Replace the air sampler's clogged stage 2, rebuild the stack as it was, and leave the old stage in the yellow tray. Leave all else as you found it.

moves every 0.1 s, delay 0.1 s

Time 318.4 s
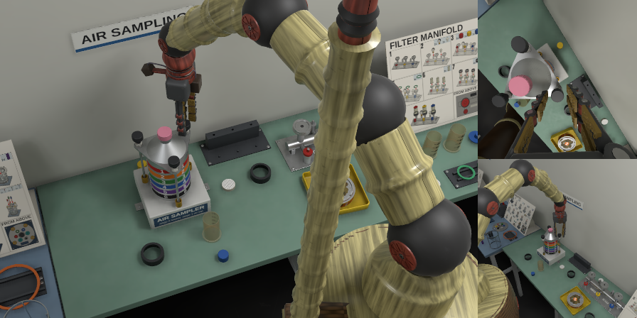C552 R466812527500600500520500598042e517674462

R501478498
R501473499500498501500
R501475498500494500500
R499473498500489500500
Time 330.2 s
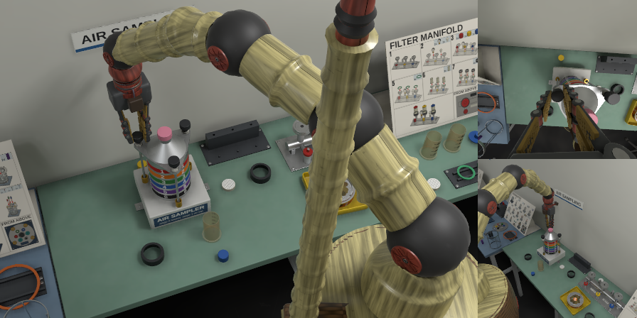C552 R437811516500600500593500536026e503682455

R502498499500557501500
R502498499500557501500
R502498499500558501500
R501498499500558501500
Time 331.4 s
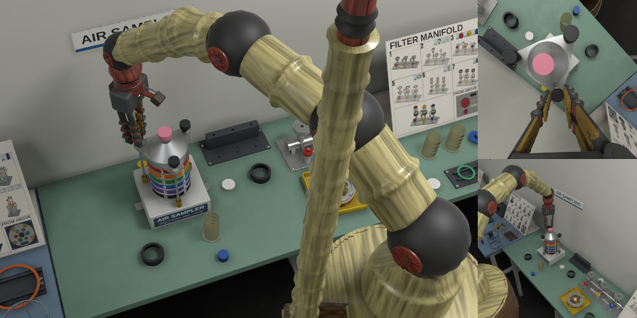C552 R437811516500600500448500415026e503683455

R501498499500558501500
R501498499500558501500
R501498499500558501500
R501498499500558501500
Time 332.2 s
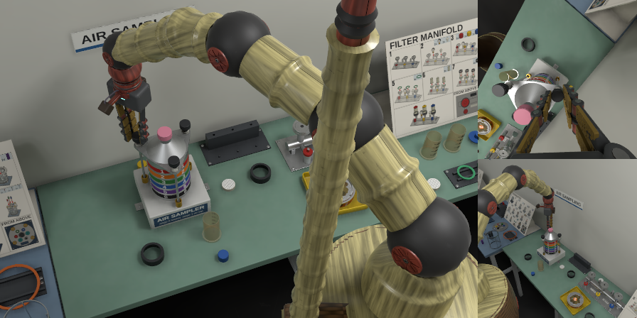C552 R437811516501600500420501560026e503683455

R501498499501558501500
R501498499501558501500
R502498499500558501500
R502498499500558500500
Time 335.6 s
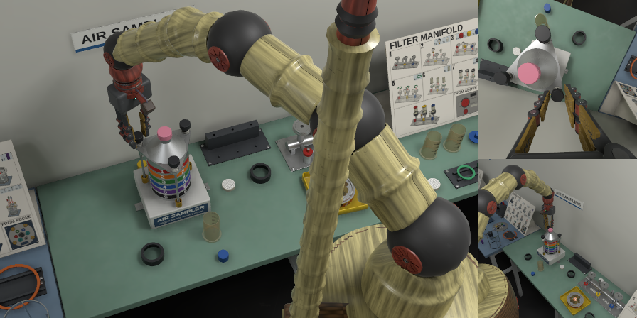C552 R437811516500600500431500427034e503683455

R501498499501442500500
R501498498501442500500
R501497498500442500500
R501497499500442500500
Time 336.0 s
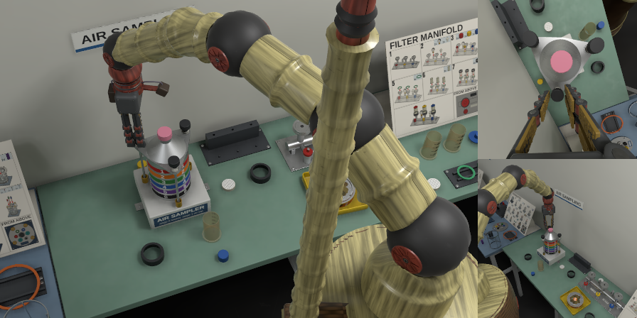C552 R437811516500600500508500400034e503683455

R501498499501442500500
R501498499501442500500
R502498498500442500500
R502497499500443500500
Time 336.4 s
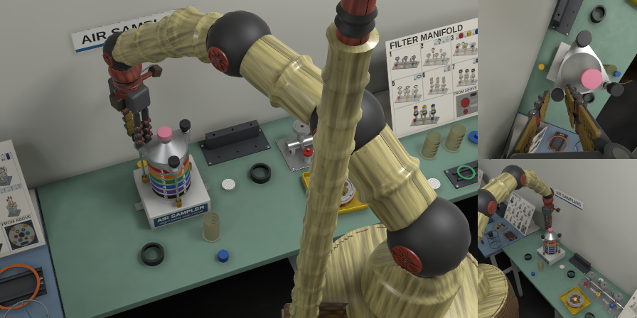C552 R437811516500600500579500439034e503683455

R501497499500443500500
R501497499501442500500
R501498498501442500500
R502498498500446500500
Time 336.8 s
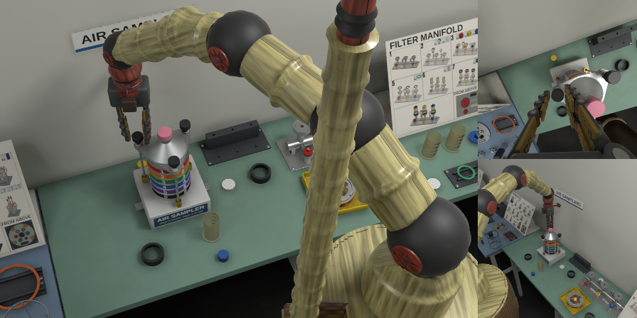C552 R437811516500600500598500517034e503683455

R501498498500465500500
R501498499
hold
R502497499500500500484
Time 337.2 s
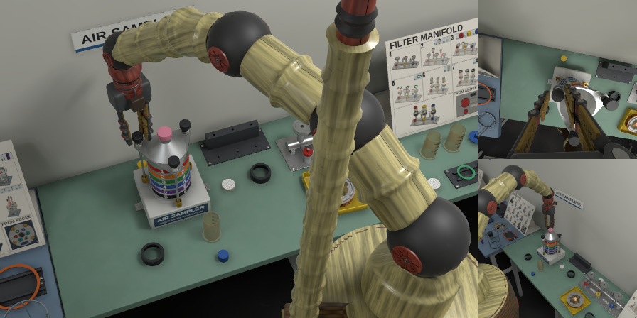C552 R437811516500600500583500555034e503683455

hold
hold
hold
hold
hold
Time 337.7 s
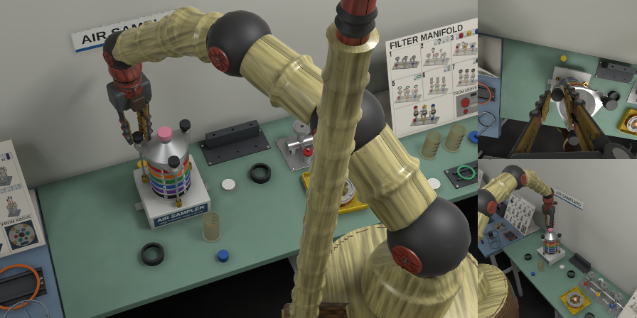C552 R437810516500600500583500556027e503683455

hold
hold
R501498499500504500500
R501498499500523500500
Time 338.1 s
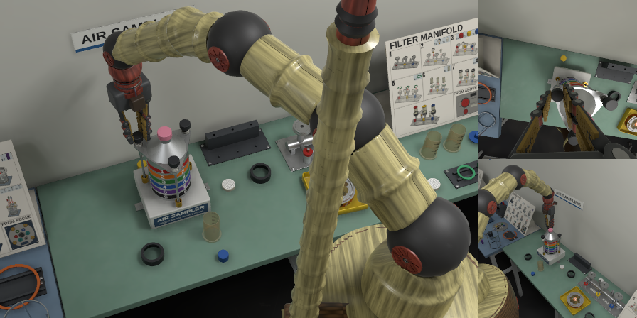C552 R437810516500600500583500556026e503683455

R501498499500544501500
R501498499500555501500
R501498499500558500500
R501498498500558500500
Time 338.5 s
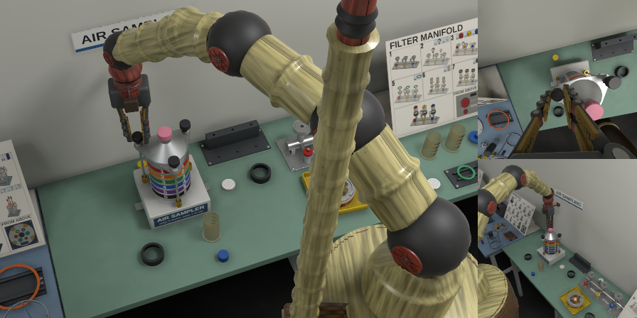C552 R437810516500600500600500507026e503683455

R501498498500558501500
R501498498500558501500
R501498499500558501500
R501498498500558501500
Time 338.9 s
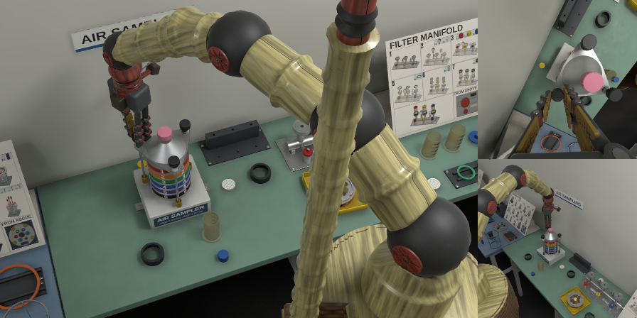C552 R437810516500600500572500431026e503683454

R501499498500558501500
R501499498500558501500
R501499498500558501500
R501499498500558501500
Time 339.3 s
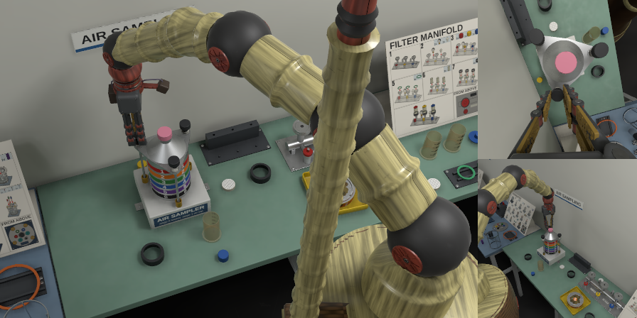C552 R437811516500600500497500400026e503683454

R501499498500558501500
R501499499500558501500
R501499499499558501500
R501499499500558501500
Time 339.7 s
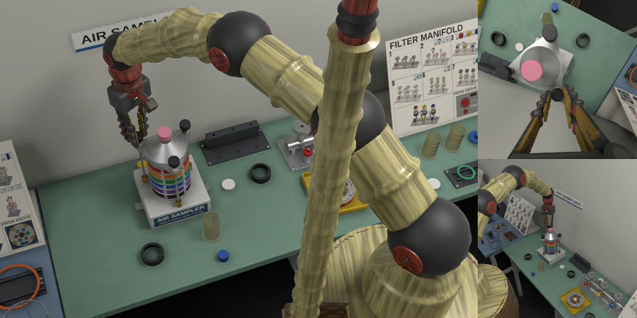C552 R437811516500600500418501443026e503683455

R501499498500558501500
R501499498500558501500
R501499499500558501500
R501499499500558501500
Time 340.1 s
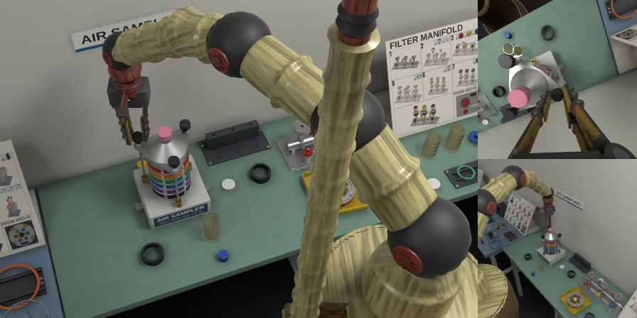C552 R437811516501600500401501513026e503683454

R501499499500558501500
R501499499500558501500
R501499499500558501500
R501499499500558501500
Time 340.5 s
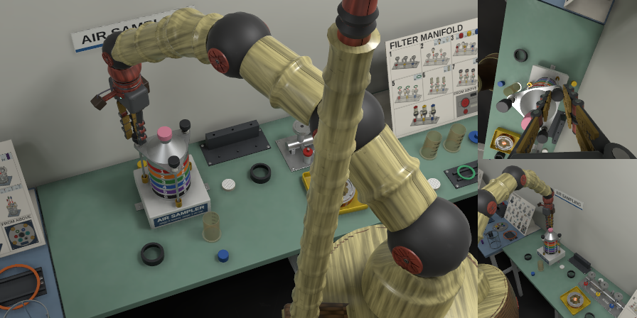C552 R437811516501600500443501582026e503684455

R501499499501558501500
R501499499501558501500
R501499499500554501510
R501499499500535501508
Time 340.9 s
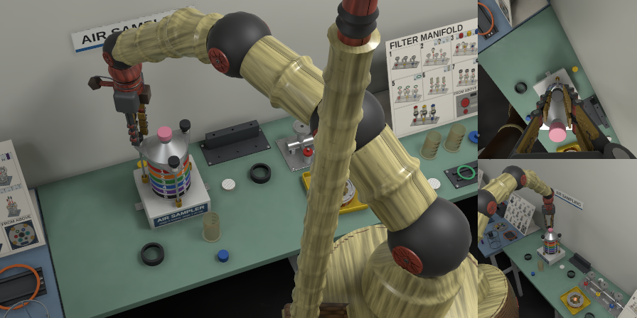C552 R437811516500600500522500597026e503683455

hold
R501499499501502500500
hold
hold
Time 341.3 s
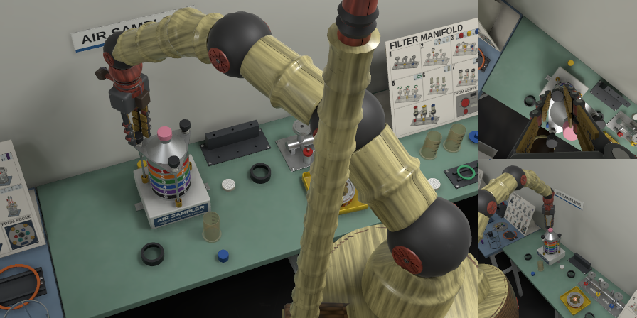C552 R437811516500600500551500586032e503683455

hold
hold
Re495502505
hold
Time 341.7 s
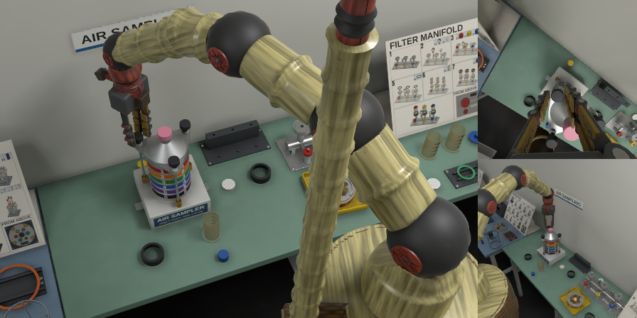C552 R437811516500600500551500586034e503683455

hold
R501498498500478500500
R501497498500457500500
R502497498500447500500
